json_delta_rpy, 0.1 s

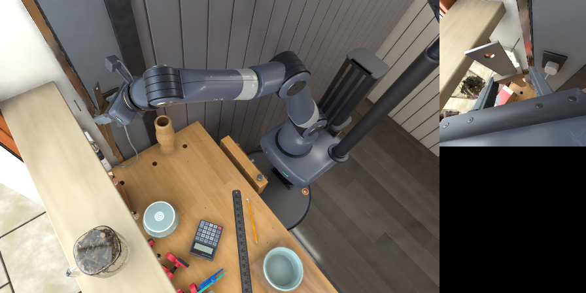R 681 -239 456, 48 -59 -65, -78 -62 -2, 56. Camera 721 238 1020, -33 -35 -87, -80 59 7

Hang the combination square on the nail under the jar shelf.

{"arm": {"position": {"x": 5.1, "y": -6.7, "z": -14.8}, "rotation": {"roll": 1.0, "pitch": 0.7, "yaw": -1.6}, "grip": 0.43}}
